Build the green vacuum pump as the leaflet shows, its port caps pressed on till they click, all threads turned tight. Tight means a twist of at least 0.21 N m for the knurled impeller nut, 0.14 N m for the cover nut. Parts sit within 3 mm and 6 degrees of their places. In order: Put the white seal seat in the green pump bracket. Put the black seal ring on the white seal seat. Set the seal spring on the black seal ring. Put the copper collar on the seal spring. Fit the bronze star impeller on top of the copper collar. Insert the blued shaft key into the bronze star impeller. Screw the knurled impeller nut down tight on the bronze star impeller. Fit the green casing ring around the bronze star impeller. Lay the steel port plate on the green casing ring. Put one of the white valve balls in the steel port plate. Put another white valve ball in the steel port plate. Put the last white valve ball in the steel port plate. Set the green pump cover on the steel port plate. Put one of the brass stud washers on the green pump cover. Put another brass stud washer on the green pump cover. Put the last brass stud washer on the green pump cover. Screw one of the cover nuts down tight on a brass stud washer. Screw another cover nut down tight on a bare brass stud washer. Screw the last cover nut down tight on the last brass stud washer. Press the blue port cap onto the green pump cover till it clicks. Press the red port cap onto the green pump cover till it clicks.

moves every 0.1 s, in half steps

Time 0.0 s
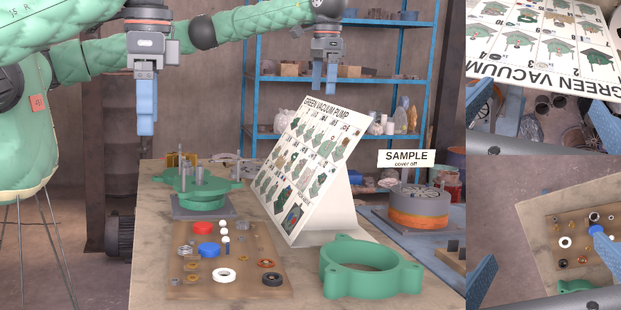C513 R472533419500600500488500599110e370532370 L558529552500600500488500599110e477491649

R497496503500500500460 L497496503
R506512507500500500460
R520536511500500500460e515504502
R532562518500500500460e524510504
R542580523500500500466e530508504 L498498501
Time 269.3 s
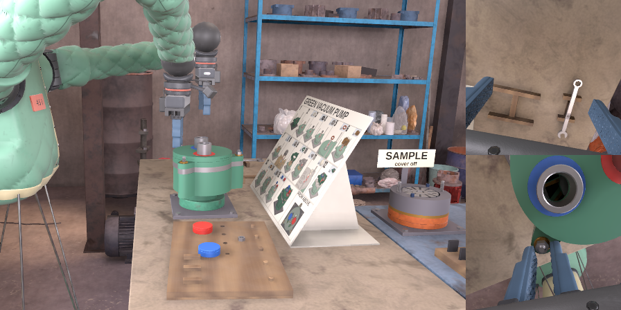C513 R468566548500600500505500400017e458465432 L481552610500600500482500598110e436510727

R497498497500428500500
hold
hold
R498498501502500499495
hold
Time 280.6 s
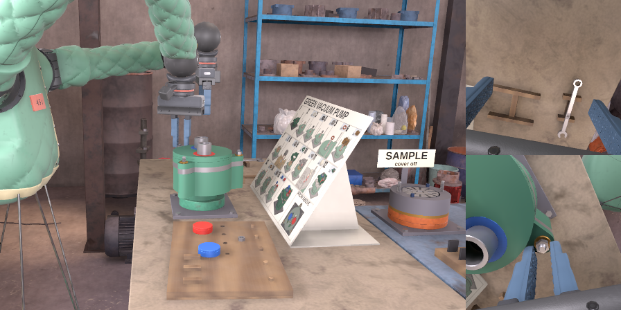C513 R470567550500600500400500503017e454449442 L481552611500600500482500598110e436510727

R491498496500388500500
R491498496500382500500e522550477
R491498496500382500500e522552477
R493498496500384500500e521550477
R494498495502382499500
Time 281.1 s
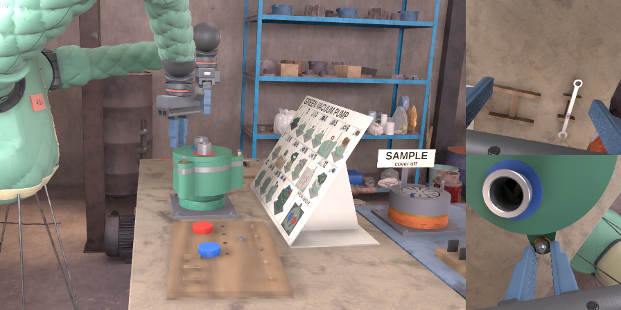C513 R468567550500600500446500416017e458460435 L481552610500600500482500598110e436510727

R496498493502382499500
R496498493500382500500e513542482
R498498492500392500483e512538484
R498498494500428500500e510528491
hold
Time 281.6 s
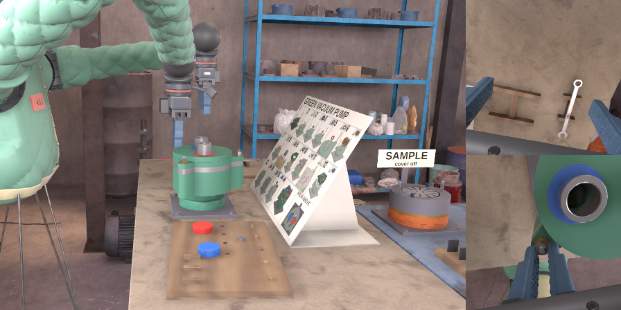C513 R468567548499600500527500404012e459468430 L481552610500600500482500598110e436510727

hold
R498498501500508500500
R497498503500546500500e506494513
R497498505500590500500
R498498507500612500500e500474523
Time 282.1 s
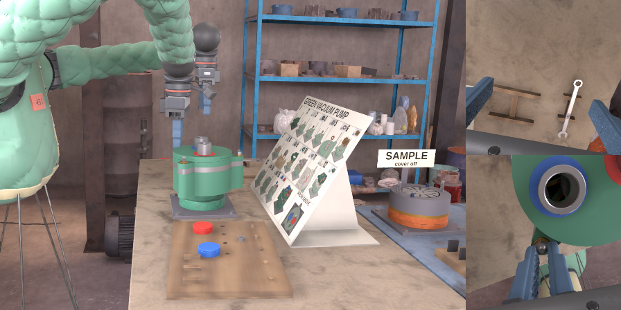C513 R468567549500600500488500401012e459466432 L481552610500600500482500598110e436510727

R500498506500618500500
R502498506500620500500e499472525
R502498506498620501500
R503498503498620501500e500468529
R505498503500620500500
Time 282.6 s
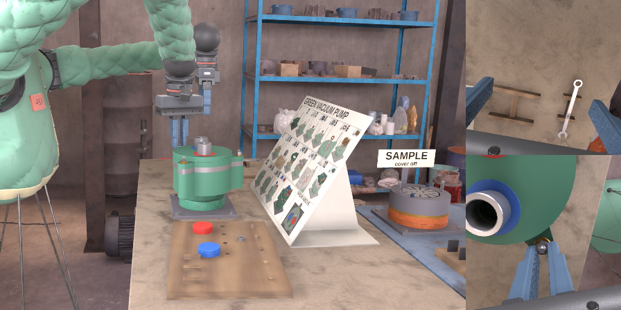C513 R469567550500600500408500461012e457456437 L481552610500600500482500598110e436510727

R504498501500604500500e506494513
R504498501500582500500e512518499
R502498499500564500500
R502498499500560500500e506500507
R502498499500542500500
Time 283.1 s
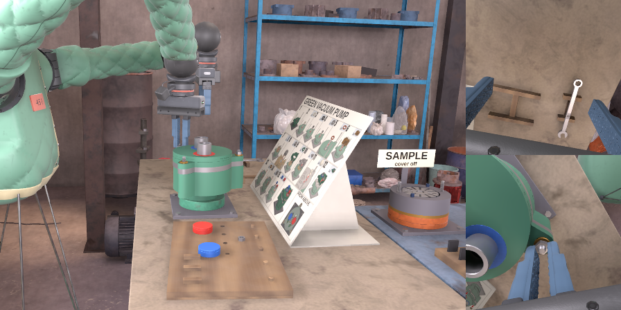C513 R470567550500600500404500526012e456454439 L481552610500600500482500598110e436510727

R500498500500520500500
hold
hold
R500498500500500500510
R500498500500500500504
hold
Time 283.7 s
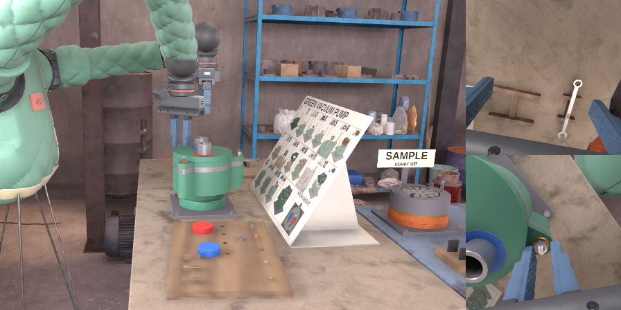C513 R470567550499600500405499531021e456454439 L481552610500600500482500598110e436510727

hold
hold
hold
R498488499
R498462499
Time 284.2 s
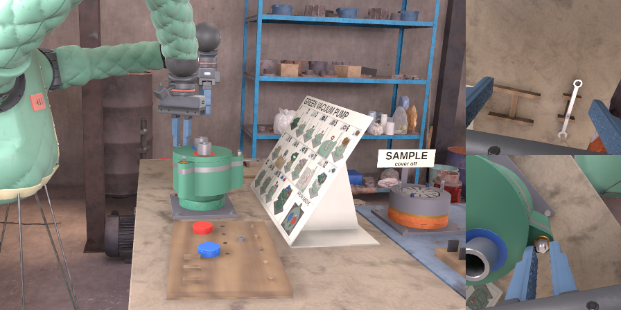C513 R471566550499600500405499531016e456454439 L481552610500600500482500598110e436510727

R500436494
R504424484
R510432470500496500508e469504457
R524456445500490500500e470526440
R536478423500484500500e470544423
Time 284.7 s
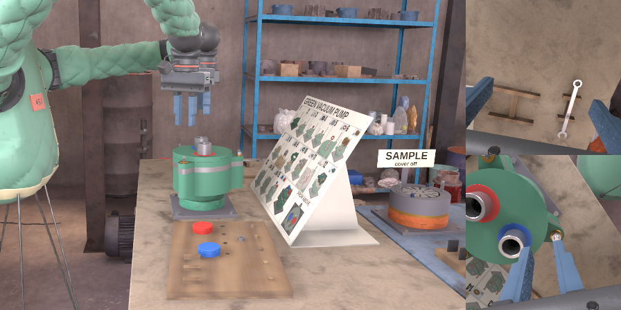C513 R474552542500600500404500526024e447452429 L481552611500600500482500598110e436510727

R542492409500482500500e467552420
R545496404500482500500e463554421
R546498399499482498500e461558424
R545498402499480498500e464558431
R546500401499478498500e463558438
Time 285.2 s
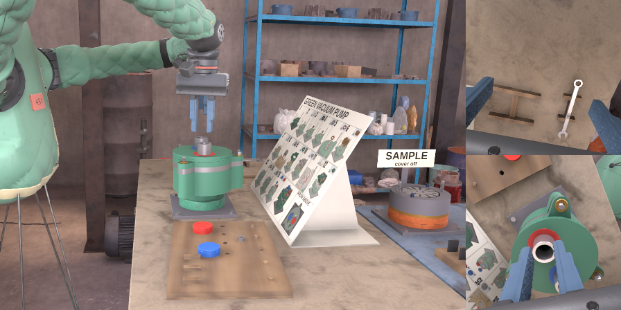C513 R487551518500600501400500509024e435466407 L481552610500600500482500598110e436510727

R547506403498480501500e468556447
R546512401498482501500
R546522406498484499500
R540540416499486498500
R536556423499488498500
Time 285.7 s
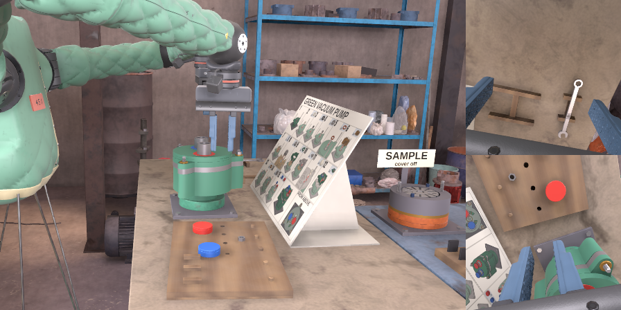C513 R499558494500600501400500495024e425480394 L481552610500600500482500598110e436510727

R531572428498488501500e498552480
R531578435498486499500
R528582440499488498500
R527582442499488498500
R522582448500490500500
